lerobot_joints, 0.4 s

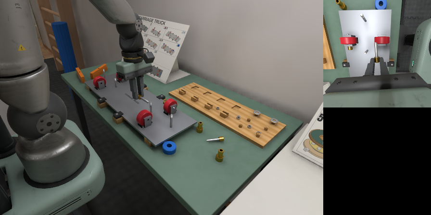R joints -10 -2 4 137 -7 45 103, 338 50 85, 1 -9 -100, -100 -9 0, 14. Torso joints 476. Base. Camera 27 -465 423, 53 65 -55, 78 -62 1
{"j1.pos": -9.8, "j2.pos": -1.8, "j3.pos": 3.6, "j4.pos": 137.4, "j5.pos": -7.4, "j6.pos": 45.5, "j7.pos": 103.2, "grip.pos": 13, "t1.pos": 475.6, "forward.pos": 0.0, "left.pos": 0.0, "turn_left.pos": 0.0}

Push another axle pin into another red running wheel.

{"j1.pos": -12.1, "j2.pos": 1.3, "j3.pos": 6.4, "j4.pos": 141.2, "j5.pos": -8.6, "j6.pos": 39.5, "j7.pos": 113.6, "grip.pos": 8, "t1.pos": 475.6, "forward.pos": 0.0, "left.pos": 0.0, "turn_left.pos": 0.0}
